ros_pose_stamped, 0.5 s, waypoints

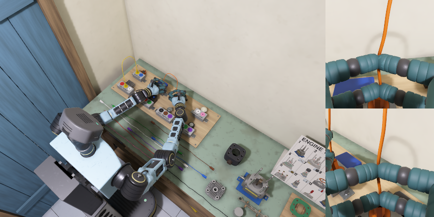R 717 32 102, 69 69 -20, 71 -71 0, 0, tips 19 -7 109, 19 4 109, -19 5 110, -19 -6 109. L 721 139 103, 97 -13 -20, -14 -99 0, 0, tips 19 4 110, 19 -7 110, -19 -5 110, -19 4 110. Base. Camera -44 -521 1408, 39 35 -85, 63 -78 -3
right_pose: {position: {x: 0.7174, y: 0.0320, z: 0.1016}, orientation: {x: -0.717, y: -0.297, z: -0.583, w: 0.240}}
right_gripper: {position: 0.0000}
right_thumb: {thumb_x: 0.0186, thumb_y: -0.0073, thumb_z: 0.1086}
right_index: {index_x: 0.0186, index_y: 0.0045, index_z: 0.1091}
right_middle: {middle_x: -0.0186, middle_y: 0.0054, middle_z: 0.1098}
right_ring: {ring_x: -0.0186, ring_y: -0.0060, ring_z: 0.1091}
left_pose: {position: {x: 0.7207, y: 0.1391, z: 0.1030}, orientation: {x: 0.773, y: -0.052, z: 0.631, w: 0.043}}
left_gripper: {position: 0.0000}
left_thumb: {thumb_x: 0.0186, thumb_y: 0.0036, thumb_z: 0.1095}
left_index: {index_x: 0.0186, index_y: -0.0066, index_z: 0.1097}
left_middle: {middle_x: -0.0186, middle_y: -0.0051, middle_z: 0.1101}
left_ring: {ring_x: -0.0186, ring_y: 0.0044, ring_z: 0.1098}
base: {forward: 0.0000, left: 0.0000, turn_left: 0.000}

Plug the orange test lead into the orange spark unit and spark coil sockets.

right_pose: {position: {x: 0.7180, y: 0.0328, z: 0.1010}, orientation: {x: -0.719, y: -0.297, z: -0.580, w: 0.241}}
right_thumb: {thumb_x: 0.0186, thumb_y: -0.0042, thumb_z: 0.1072}
right_index: {index_x: 0.0186, index_y: 0.0013, index_z: 0.1059}
right_middle: {middle_x: -0.0186, middle_y: -0.0009, middle_z: 0.1057}
right_ring: {ring_x: -0.0186, ring_y: -0.0011, ring_z: 0.1062}
left_pose: {position: {x: 0.7221, y: 0.1402, z: 0.1025}, orientation: {x: 0.775, y: -0.051, z: 0.628, w: 0.043}}
left_thumb: {thumb_x: 0.0186, thumb_y: -0.0147, thumb_z: 0.0882}
left_index: {index_x: 0.0186, index_y: 0.0183, index_z: 0.0777}
left_middle: {middle_x: -0.0186, middle_y: 0.0204, middle_z: 0.0758}
left_ring: {ring_x: -0.0186, ring_y: -0.0205, ring_z: 0.0770}
base: {forward: 0.0003, left: 0.0002, turn_left: -0.001}
